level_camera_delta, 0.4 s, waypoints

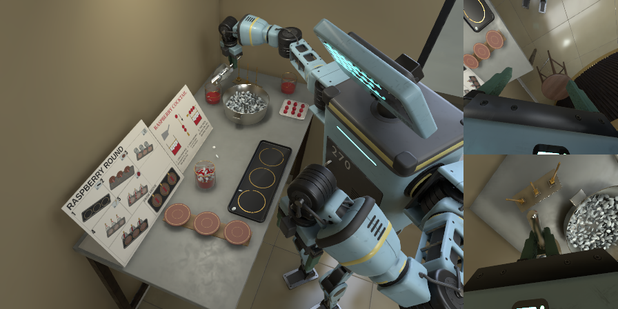R 19 953 1477, 12 99 8, 61 -1 -79, 15. L 154 722 390, 0 100 0, 43 0 -90, 110. Base. Camera 1970, 1 74 68, 100 -1 0

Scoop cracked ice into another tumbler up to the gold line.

R494494496506500492485 L500500500
